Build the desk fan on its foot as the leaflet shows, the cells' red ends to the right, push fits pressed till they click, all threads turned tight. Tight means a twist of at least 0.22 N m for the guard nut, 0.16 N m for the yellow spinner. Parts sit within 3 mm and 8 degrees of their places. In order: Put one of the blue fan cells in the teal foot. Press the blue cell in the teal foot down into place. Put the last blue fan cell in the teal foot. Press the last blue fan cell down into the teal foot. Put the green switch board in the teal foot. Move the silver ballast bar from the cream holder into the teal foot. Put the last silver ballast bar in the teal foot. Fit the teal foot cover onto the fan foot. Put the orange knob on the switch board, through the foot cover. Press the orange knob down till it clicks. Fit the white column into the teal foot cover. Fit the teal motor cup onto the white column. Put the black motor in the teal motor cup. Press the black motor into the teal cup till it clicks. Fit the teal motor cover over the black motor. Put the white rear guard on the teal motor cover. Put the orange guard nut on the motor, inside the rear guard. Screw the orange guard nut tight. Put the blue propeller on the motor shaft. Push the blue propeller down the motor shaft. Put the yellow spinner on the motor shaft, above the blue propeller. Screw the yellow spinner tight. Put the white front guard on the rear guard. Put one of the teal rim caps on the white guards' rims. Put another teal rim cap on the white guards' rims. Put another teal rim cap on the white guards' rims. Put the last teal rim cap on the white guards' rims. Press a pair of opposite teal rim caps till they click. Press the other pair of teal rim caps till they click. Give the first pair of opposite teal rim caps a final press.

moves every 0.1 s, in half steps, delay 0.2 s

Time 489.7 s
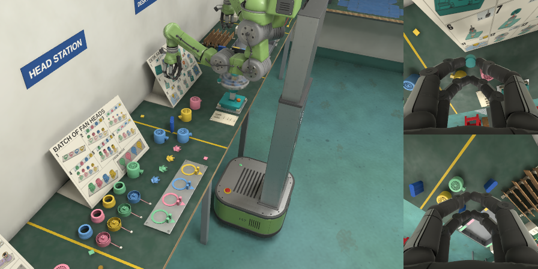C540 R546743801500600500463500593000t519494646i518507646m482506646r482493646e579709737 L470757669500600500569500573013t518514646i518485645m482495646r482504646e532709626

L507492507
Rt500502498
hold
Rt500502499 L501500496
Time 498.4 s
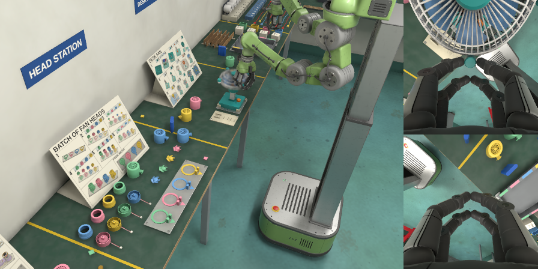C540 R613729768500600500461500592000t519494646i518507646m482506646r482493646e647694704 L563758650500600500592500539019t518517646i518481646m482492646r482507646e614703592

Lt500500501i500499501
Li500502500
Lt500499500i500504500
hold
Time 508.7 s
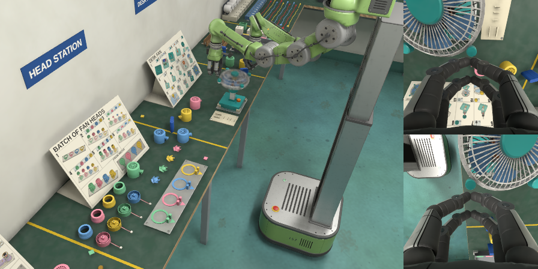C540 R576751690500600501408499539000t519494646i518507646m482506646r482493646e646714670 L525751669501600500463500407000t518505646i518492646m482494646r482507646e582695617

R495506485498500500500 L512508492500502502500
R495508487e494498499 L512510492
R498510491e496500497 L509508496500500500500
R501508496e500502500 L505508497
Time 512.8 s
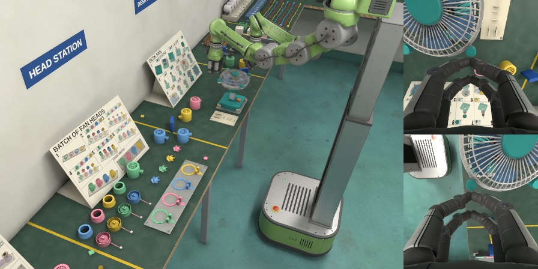C540 R576751690500600500408500539000t519496646i518506646m482505645r482495645e647712670 L525751669500600500462500407000t518503645i518493646m482496646r482505646e582697617

R497502493m500499499r500501499 L507502495m500503498r500497498
R494504489t500501499 L511504494t500499499
R495508485 L513508495i500503499
R495510485 L511510494
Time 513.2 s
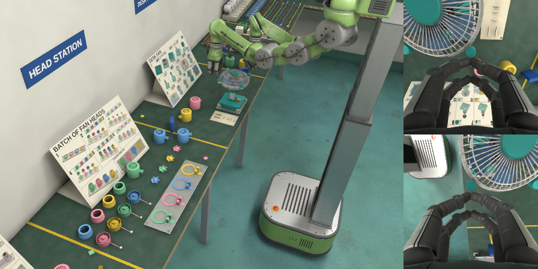C540 R575751689500600500408500539000t519494646i518506646m482506646r482493646e647712670 L525751668500600500462500407000t518505646i518493646m482494646r482507646e582698617

R498508491i500497499 L509510496
R500508498 L505508497
R502508498e502496500 L502508498m500504498e498502500
R502508498m500497499 L500506498r500496498
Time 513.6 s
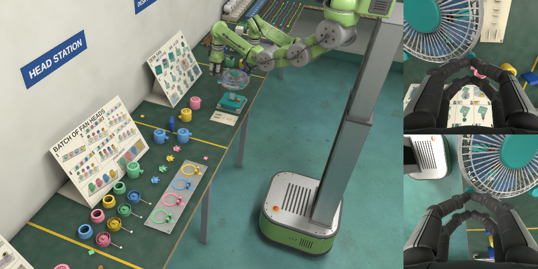C540 R574753687500600500408500539000t519493646i518506646m482506646r482493645e646714669 L527753668500600500462500407000t518506646i518493646m482494646r482507646e584700616

L500502498
R502502498
Rt500510495i500486493m500486493r500514494 L503502496
Rt500519490i500475485m500475485r500525486 Lt500490495i500514493m500515492r500485492
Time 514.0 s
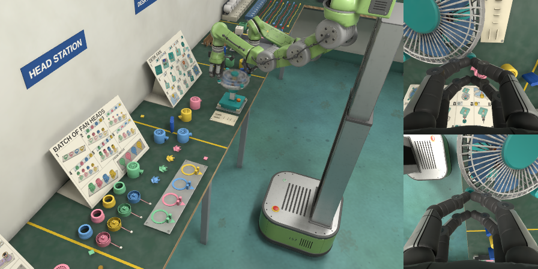C540 R574755687500600500408500539000t519493646i518506646m482506646r482493645e646713669 L527755668500600500462500407000t518506646i518493646m482494646r482507646e584700616

Rt500522488i500470481m500471482r500529482 Lt500482490i500525485m500526484r500474484
Lt500478488i500529482m500530481r500469481
L502502498i500529482m500530481
R500506498 L502506498
R500510498 L502510498
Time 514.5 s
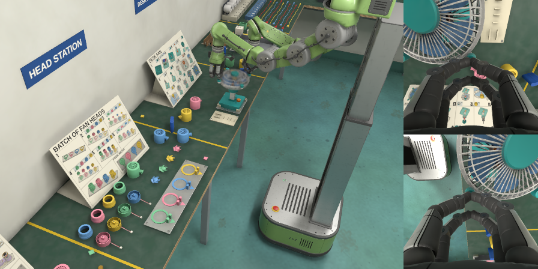C540 R574755687500600500408500539000t519496645i518506645m482505645r482495645e647713669 L527755668500600500462500407000t518504645i518494645m482496645r482505645e584701616

R502516498t500521488i500470481m500471482r500529482 L503516496m500530481r500470481
R500522498 L503522496i500530482
R500526498 L500524498t500479488m500531481r500469481
R500532500 L500526498t500479489
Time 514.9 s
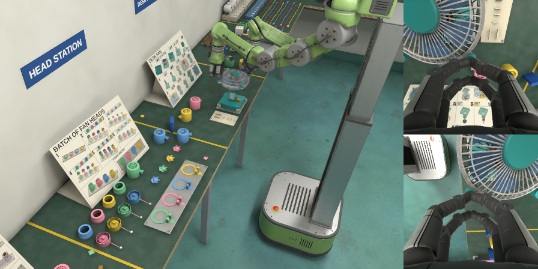C540 R574755687499600500408499539000t519496645i518506645m482505645r482495645e646714669 L527755668500600500462500407000t518503645i518493645m482495645r482505645e584700616

hold
hold
R498528498
R500522498
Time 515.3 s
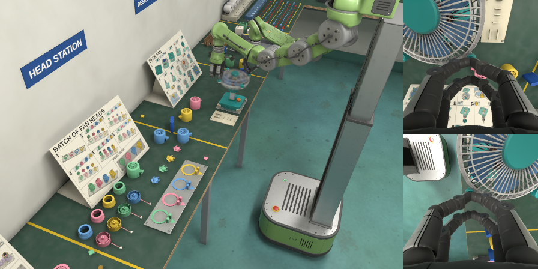C540 R574755687498600499408498539000t519496645i518506645m482505645r482495645e646714670 L527755668499600500462500407000t518503645i518493645m482496646r482505646e583699616

R500516500 L500520498
R500512500 L501514496
R500506498 L503508496
R502500498 L503502496t500480488
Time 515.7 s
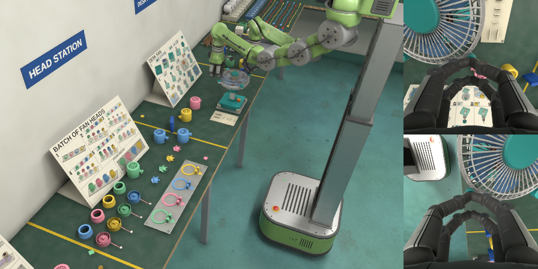C540 R574755687498600499408499539000t519496645i518506645m482505645r482495645e646714669 L527755668500600500462500407000t518502645i518493645m482496646r482505646e583699616

hold
hold
hold
R502480498 L502484498
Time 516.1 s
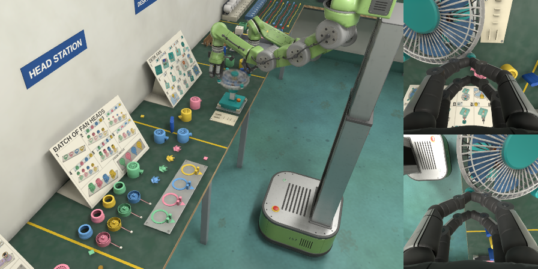C540 R574755687500600499408500539000t519496645i518506645m482505645r482495645e646714669 L527755668500600500462500407000t518502645i518493645m482496646r482505646e584700616

R500456500t500520489i500470482r500528483 L502464498
R493430505t500510494i500481489m500482490r500517490e485444505 L500438498i500531481e498492502
R484418517t500491500i500504498m500505499r500495499 L503420496t500480488i500530482r500469481
R465438540t500478501i500520501m500521502r500479502 L499408496t500490493i500520489m500519488r500480488
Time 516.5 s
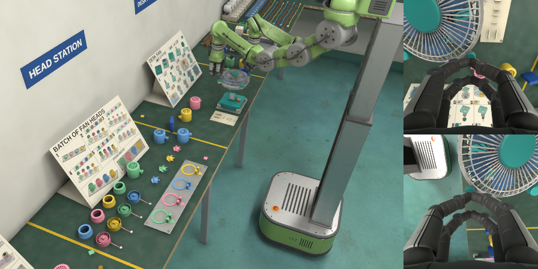C540 R574750687500600500408500539000t519496645i518506646m482505645r482495645e646711669 L527751668500600500462500407000t518502645i518493646m482496646r482505646e584700616

R449466563t500478501i500522502m500523502r500478502 L489410494t500510500i500497498m500496498r500504498
R461492580 L462442484t500523501i500481501m500479501r500521501
R493506584e485472532 L440478474t500523501i500478501m500477501r500522501e477472502
R545508562m500503500 L444508472t500516501i500482502m500481502
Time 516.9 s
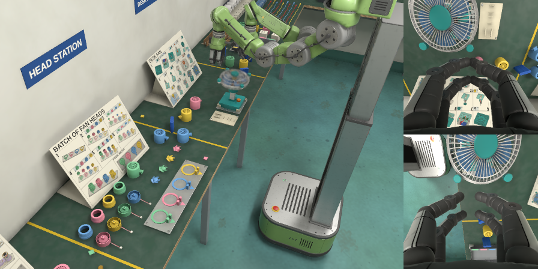C540 R567738696500600500408500539025t519478646i518519646m482519646r482480646e636700674 L526733667499600500462500407000t518505645i518494645m482495645r482506645e581694618

R585506531 L460524478
R590520510i500501500 L483530484e489490492
R571536500 L500528492
R541546498 L503520496
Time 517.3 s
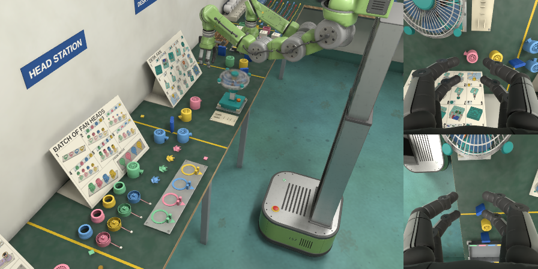C540 R573739710500600499408500539039t519472646i518527647m482528647r482472647e641697677 L514734663501600500462500407039t518528646i518473646m482473647r482527646e574689617

R515542499
R502524500
hold
R503500496
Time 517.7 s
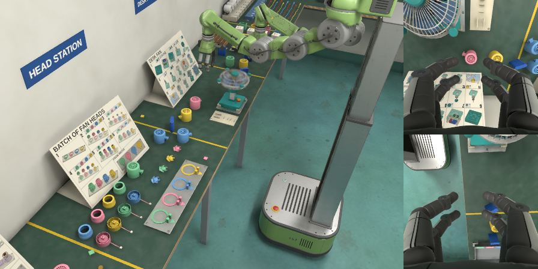C540 R584748710500600500408500539040t519472646i518528647m482528647r482472647e650703674 L514737662500600500462500407040t518528646i518472646m482472647r482528646e574689616

hold
hold
hold
L503498496
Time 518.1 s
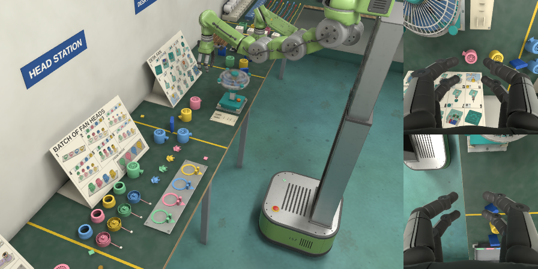C540 R583749710500600500408500539040t519472646i518528647m482528647r482472647e650703674 L513738662500600500462500407040t518528646i518472646m482472647r482528646e574689616

R502500498 L503498496
hold
hold
hold
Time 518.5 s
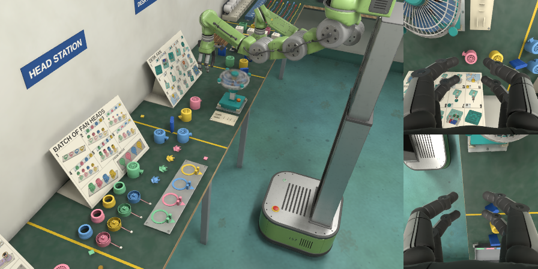C540 R584749710500600500408500539040t519472646i518528647m482528647r482472647e650703674 L513738662500600500462500407040t518528646i518472646m482472647r482528646e574690616

R498500481502512500500t500502500i500497500m500497500r500503500 L511504498500490500500t500498500i500502500m500503500r500498500
R493500462500526500500t500504500i500495500m500494500r500505500 L516512499500480500500t500495500i500505500m500505500r500495500
R491502443500538500500t500504500i500495500r500505500 L522522500500470500500m500505500
R490504431500548500500t500504500i500496500r500504500 L526528503500462500500t500496500i500504500m500504500r500495500
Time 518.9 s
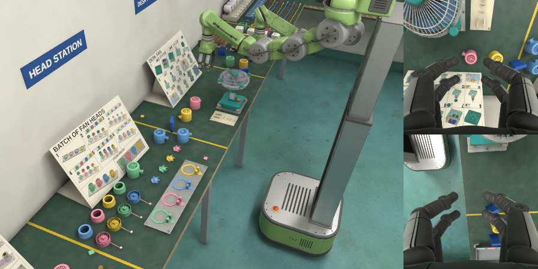C540 R584749710500600500408500540040t519472646i518528647m482528647r482472647e651704673 L513738662500600500463500407040t518528646i518472646m482472647r482528646e575690616

R488506428500550500500i500496499m500496499r500504499 L530530504500456500500t500497499i500504499m500505499r500496499
R489506434500546500500t500506498i500490497m500490497r500509497 L530532502502454500500t500499500i500501500m500501500r500499500
R492504449500536502500t499500500i500498499m500498499r500502499 L526528501502458500500t500497499i500504499m500505499r500496499
R495502464498526502500t500500501i500502501m500502501r500498501 L524524503500466500500t500493498i500510497m500510497r500490497
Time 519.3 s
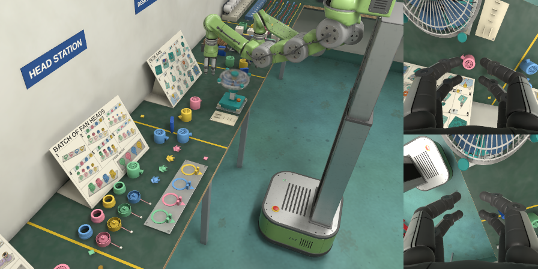C540 R581750695500600501428500570029t519477646i518522647m482522647r482478647e651707670 L519744663500600500492500400028t518522646i518478646m482478646r482522646e578695615

R498500481498514500500 L520518502500474500500t500499500i500502500m500502500r500498500
R499500494 L514514501500480500500t500503501i500497501m500496501r500503501
L508506500500488500500t500504502i500494502r500506502
hold
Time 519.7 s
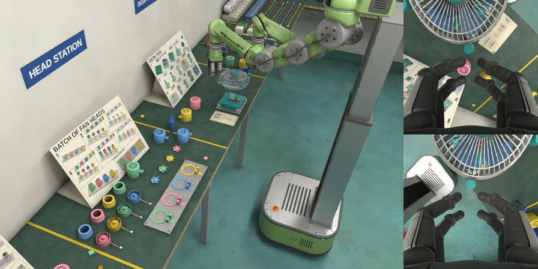C540 R579751687500600500444500583026t519478647i518520646m482520646r482479646e651710668 L524750664500600500519500402017t518517645i518484644m482485645r482515644e582700614

hold
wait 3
L500500498
hold
hold
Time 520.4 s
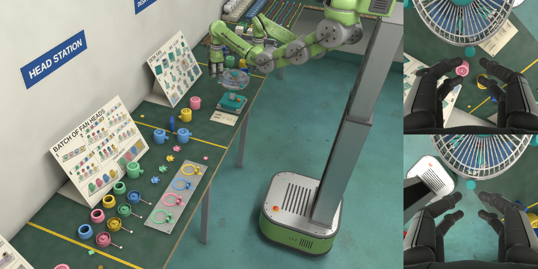C540 R579751687500600500444500583027t519478647i518521647m482521647r482478647e651710668 L525751664500600500524500403027t518521647i518479646m482479646r482521646e583701614

hold
R491512492 L512512502e504516503
R482526486 L517528506
R486530489 L514532503
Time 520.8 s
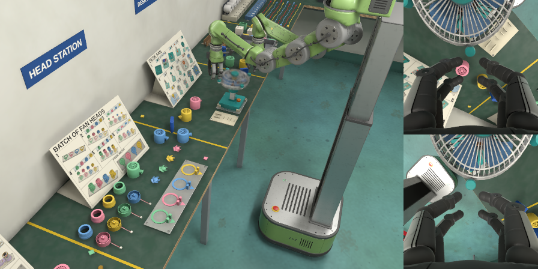C540 R579751687500600500444500583027t519478647i518521647m482521647r482478647e651710668 L525751664500600500524500403027t518521647i518479646m482479646r482521646e583701614

R495524495 L506522501
R502514498 L502514498
hold
R502498498
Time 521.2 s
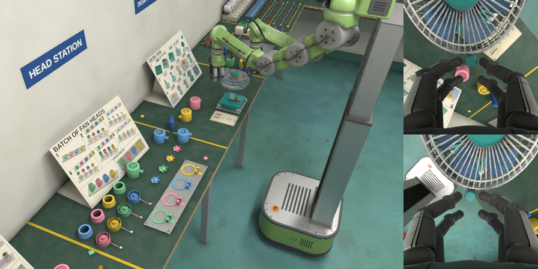C540 R576758685500600500444500583027t519478647i518521647m482521647r482478647e649713668 L527758665500600500524500403027t518521647i518479646m482479646r482521646e584704614

hold
Rt500506500i500495500m500495500r500505500 Lt500494500i500504500m500504500r500496500
hold
Rt500506500i500495500m500494500r500505500 Lt500494500i500504500m500505500r500495500
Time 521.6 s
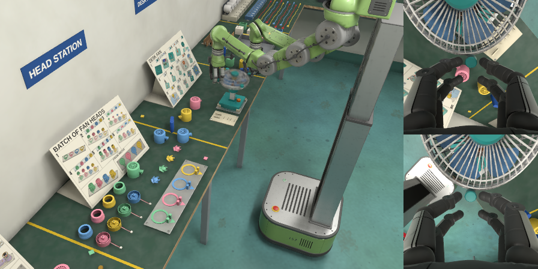C540 R576758685500600500444500583026t519479647i518521647m482521647r482479647e649714668 L527758665500600500524500403026t518521647i518479646m482479646r482521646e584704614

Rt500506500i500495500m500494500r500505500 Lt500494500i500504500m500505500r500495500
Rt500501500i500499500m500494500r500505500 Lt500499499i500505500m500505500r500496500
R502500498m500494500r500505500 Lt500500499i500499500m500505500r500495500
Rm500494500r500505500 Li500499500m500505500r500495500
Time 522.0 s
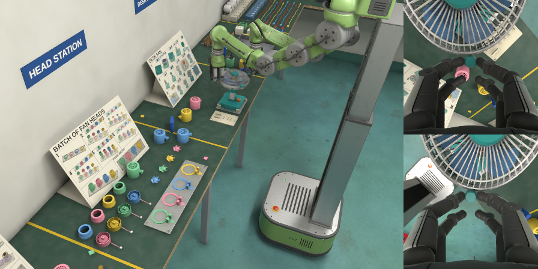C540 R576757685500600500444500583017t519485648i518517647m482514647r482485647e649714668 L527758665500600500524500403017t518515648i518482647m482484646r482515646e584704614

Rm500494500r500505500 Lm500505500r500495500
Rm500494500r500505500 Lm500505500r500495500
Rr500505499 Lm500505500r500495500
Rt500504498i500495498m500496498 Lm500505500r500495500
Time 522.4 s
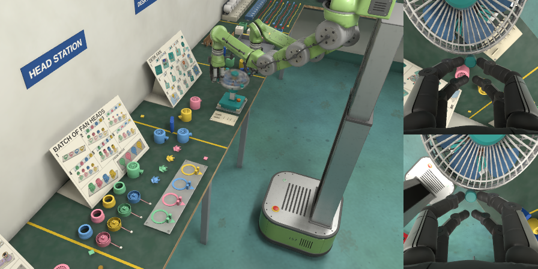C540 R576758685500600500444500583018t519484647i518518647m482507647r482490647e649714668 L527758665500600500524500403019t518516647i518481647m482490647r482510647e584704614

Rt500509496i500488495m500489494r500510495 Lt500497499i500506498m500504498r500496498
Rt500514494i500481492m500483490r500517491 Lt500492497i500513495m500510494r500490494
Rt500515494i500479491m500481489r500519490 Lt500487495i500520492m500517490r500483490
Rm500482490 Lt500486494i500519492m500517490r500483490
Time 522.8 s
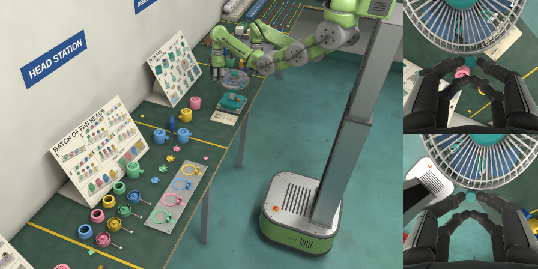C540 R576758685500600500444500583015t519485646i518516646m482504646r482493646e649714668 L527758665500600500524500403017t518516646i518483646m482494646r482507646e584704614

Lm500517491r500483491
hold
hold
hold
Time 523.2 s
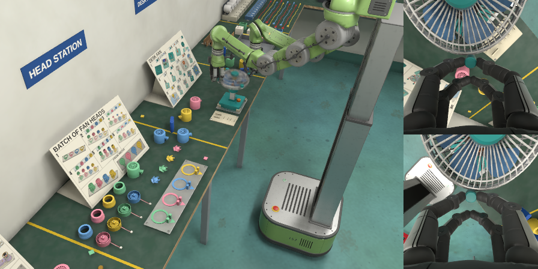C540 R576758685500600500444500583014t519486646i518516646m482504646r482493646e649714668 L527758665500600500524500403014t518514646i518484646m482495645r482505645e584704614

hold
R500498500
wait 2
R502496498 L502496498
R502494498
R500494500 L502494498
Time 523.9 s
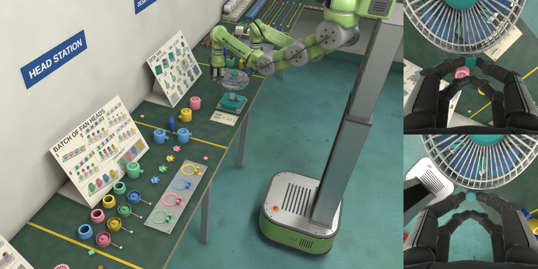C540 R576758685500600500444500583014t519486646i518516646m482504646r482493646e649714668 L527758665500600500524500403014t518514646i518484646m482495645r482505645e584704614

R500492500
R502492498 L502494498
hold
hold
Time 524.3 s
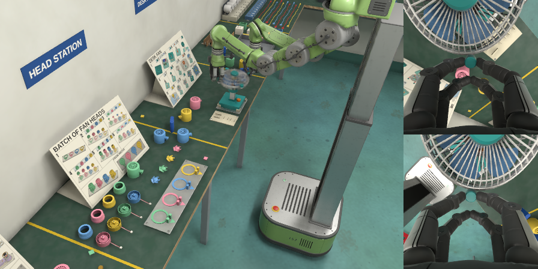C540 R576757686500600500444500583014t519486646i518516646m482504646r482493646e649714668 L527757665500600500524500403014t518514646i518484646m482495645r482505645e584704614

hold
R502498498
R502500498
R502500498
R502500498
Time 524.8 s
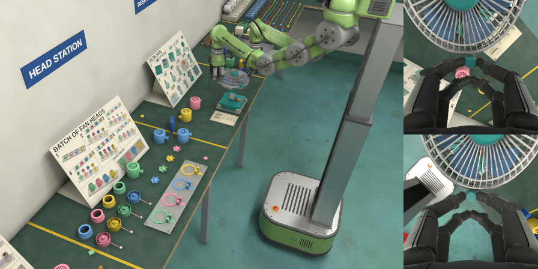C540 R576757686500600500444500583014t519486646i518516646m482504646r482493646e649714668 L527757665500600500524500403014t518514646i518484646m482495645r482505645e584704614

R500500498
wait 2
Rt500510496i500484494m500486493r500514493 L502496498
Rt500504499i500494498m500495498r500505498 L502490498
Rt500499500i500501500m500501500r500499500 L503488496
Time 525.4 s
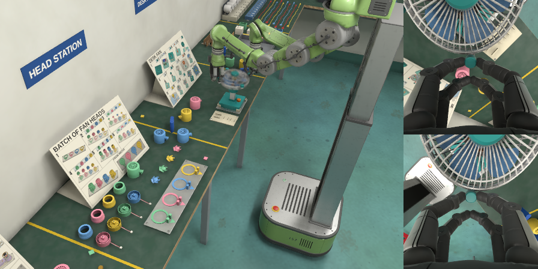C540 R576758686500600500444500583014t519486646i518516646m482504646r482493646e649714668 L527757665500600500524500403014t518514646i518484646m482495645r482505645e584704614

Rt500499500m500501500r500499500 L503488496
Rt500498500i500502500m500502500r500498500 L500490498
Ri500502500m500502500r500498500 L500492498
Rt500495500i500506500m500507500r500493500
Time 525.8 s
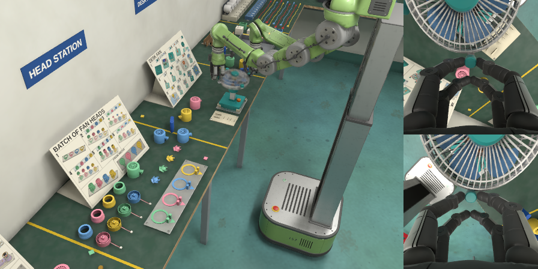C540 R576758686500600500444500583018t519484647i518518647m482506646r482491646e649714668 L527754665500600500524500403014t518514646i518484646m482495645r482505645e584704614

Rt500493499i500506500m500514500r500489500
Rt500496499i500504500m500513500r500490500
Rt500499500i500499500
hold
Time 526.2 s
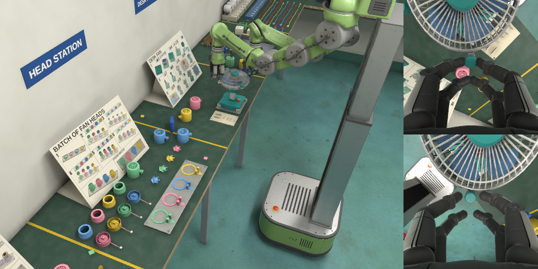C540 R576758685500600500444500583029t519478647i518523647m482515646r482484646e649714668 L527754665500600500524500403014t518514646i518484646m482495645r482505645e584703614

Rm500502500r500498500
R502496498t500503500i500497500m500498500r500502500 L502500498
R502484498t500506500i500495500m500496500r500504500 L502506498
R504470501i500495500 L502514498
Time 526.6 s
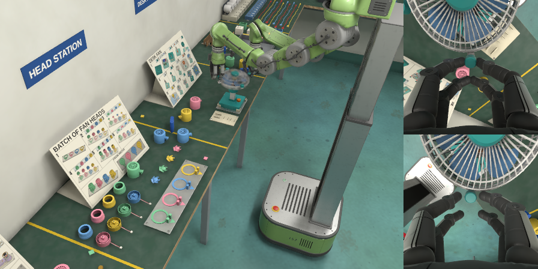C540 R576758685500600500444500583027t519478647i518521647m482521646r482479646e649714668 L527754665500600500524500403014t518514646i518484646m482495645r482505645e584704614

R511468504t500505500i500495500m500496500r500504500 L502516498
R517474507t500505500i500495500m500496500r500504500 L502512498
R513484505t500505500i500495500m500496500r500504500
Rt500505500i500495500m500496500r500504500 L503504496
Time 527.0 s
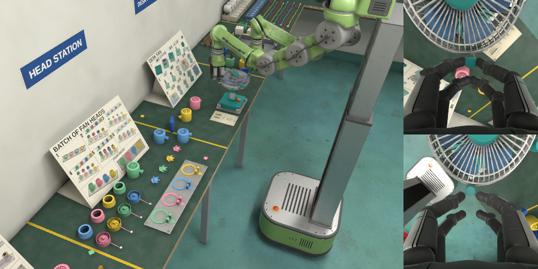C540 R577752686500600500444500583015t519485647i518516647m482516646r482484646e649712668 L527757665500600500524500403013t518514646i518485646m482495645r482505645e584704614

Rt500505500i500495500m500496500r500504500
R500500500t500505500i500495500m500496500r500504500
Rt500505500i500495500m500496500r500504500
Rt500504500i500494500m500496500r500504500
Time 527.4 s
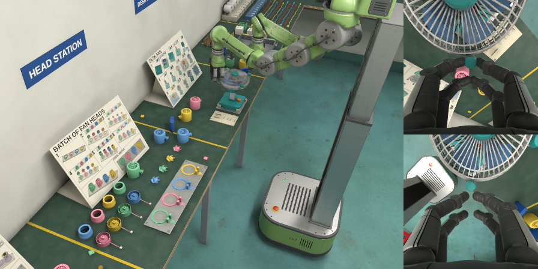C540 R578751687500600500444500583003t519491647i518510647m482512646r482488646e650711668 L527758665500600500524500403013t518514646i518485646m482495645r482505645e584704614

Rm500496500r500504500
Rm500495500r500505500
Rt500504498i500495497m500498499r500502499 Lt500493497i500509497m500509496r500491496
Rt500506498i500492497m500495498r500505498 Lt500501500i500501500m500501500r500499500
